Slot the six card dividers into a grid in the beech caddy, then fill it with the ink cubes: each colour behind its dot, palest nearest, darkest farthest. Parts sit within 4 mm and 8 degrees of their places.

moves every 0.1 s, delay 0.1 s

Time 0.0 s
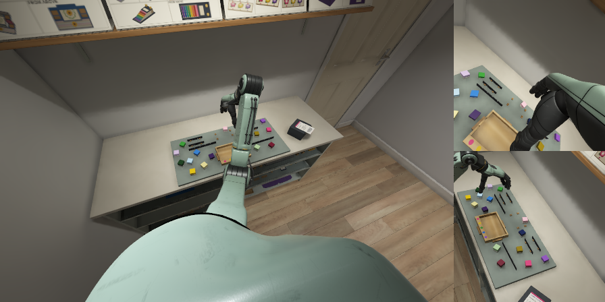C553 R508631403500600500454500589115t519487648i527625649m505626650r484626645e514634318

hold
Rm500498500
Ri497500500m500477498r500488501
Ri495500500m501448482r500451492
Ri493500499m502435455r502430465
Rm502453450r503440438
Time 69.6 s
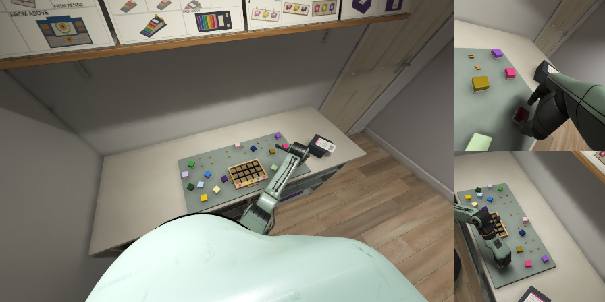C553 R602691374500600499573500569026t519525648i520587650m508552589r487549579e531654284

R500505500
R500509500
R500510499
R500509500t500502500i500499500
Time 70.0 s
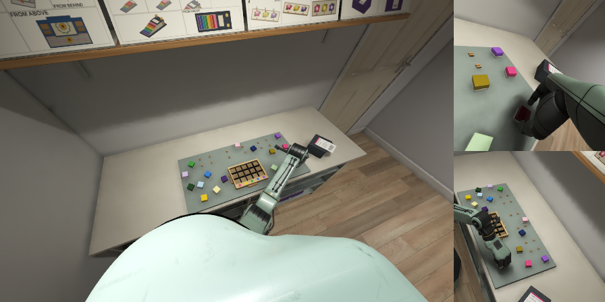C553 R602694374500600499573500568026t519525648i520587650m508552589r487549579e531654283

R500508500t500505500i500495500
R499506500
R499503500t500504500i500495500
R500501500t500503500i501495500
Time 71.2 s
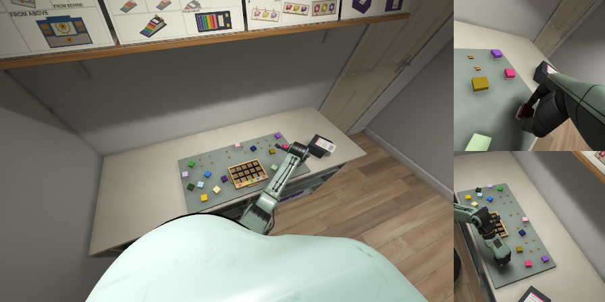C553 R601690374501600500573500568014t520532648i520578650m508553586r487549576e531654284

R484485498500494500500m500500496r500500497
R475493497500489500500m500500496r500501497
R464498496500485500500m500500496r500501497
R456500496500483501500
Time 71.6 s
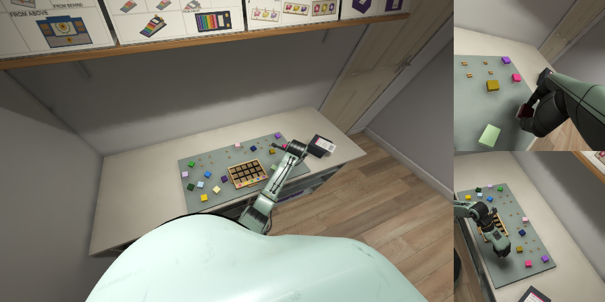C553 R592684373501600500564499577014t520532648i521578650m508553581r487549572e529656282

R452501495500482501500m500500497r500501497
R450501495499481501500
R451500495499481501500m500501498r500501498
R451500495500481501500
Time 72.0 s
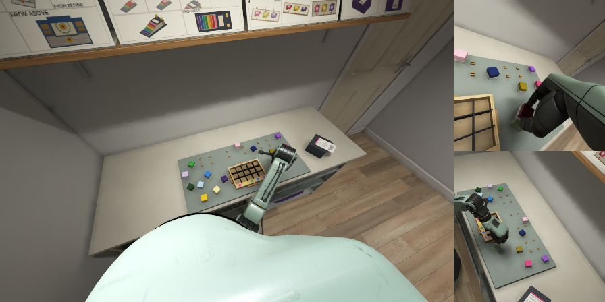C553 R571684371501600500540500592014t520532648i521578650m508553577r486550569e521661275

R451501495500481501500
R451501495500481501500
R450501496500481501500
R450501496499481501500
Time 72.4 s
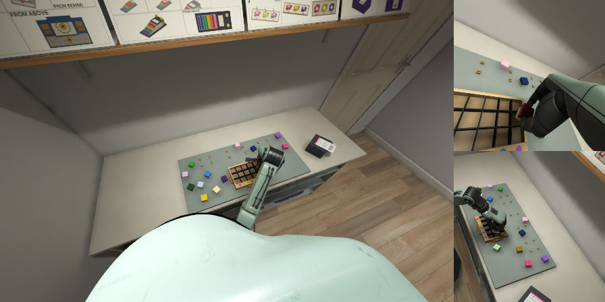C553 R550684368502600501513499599015t520532648i521578650m508554576r486551568e514664270

R451500495499481501500
R452500495500482501500
R454501495500482501500
R457501496500483501500
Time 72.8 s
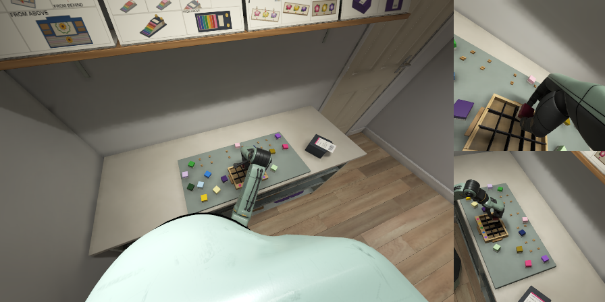C553 R528684366502600501484500599015t520532648i521578650m508554576r486551568e509666266

R467503497499487501500
R479506498499491501500
R489510499
R495512500500499501500
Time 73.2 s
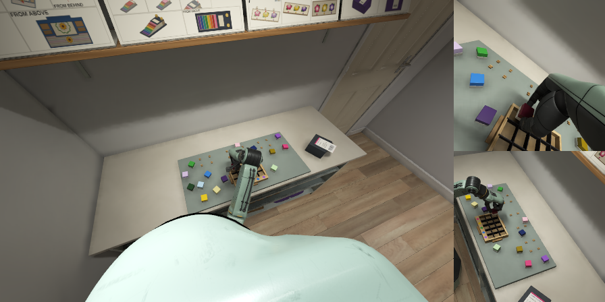C553 R515686365501600500467500594015t520532648i521578650m508554576r486551568e506666264

R498508500
hold
hold
hold
R500502500t502512498r500501499
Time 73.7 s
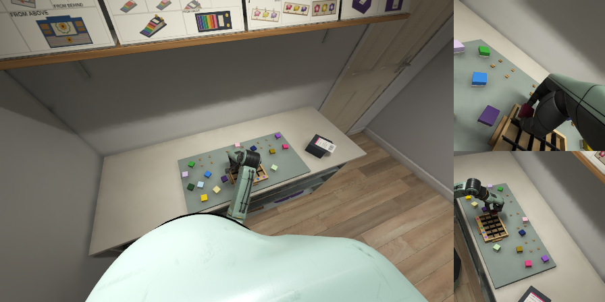C553 R515689365501600500467500594015t520532648i521578650m508554576r486551568e506667263

R499504499
R499505499
R500505500
R500505500
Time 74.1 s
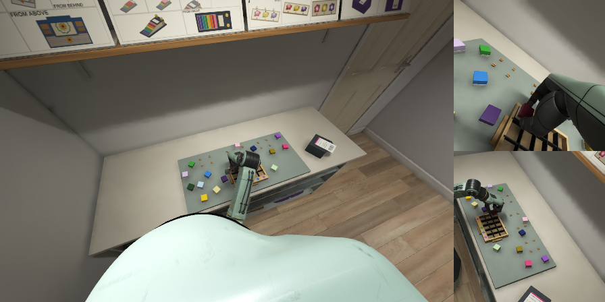C553 R514691365501600500467500594015t520533649i521578650m508554576r486552567e505667262

R500505500
R500505500
R500505500
R500504500t501506499i501494499
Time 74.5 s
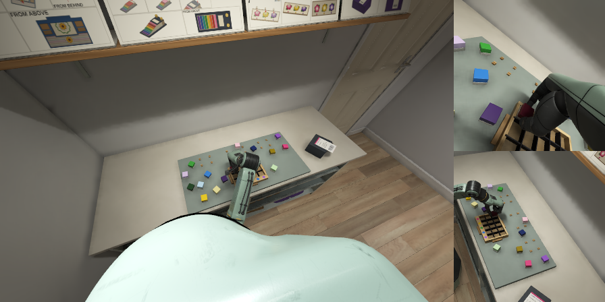C553 R514693365501600500467500594015t520533649i521578650m508554576r486552567e505667261

R500504500t499500500i500499500
R500504500t500499500i500501500
hold
Rt501500500i500502500
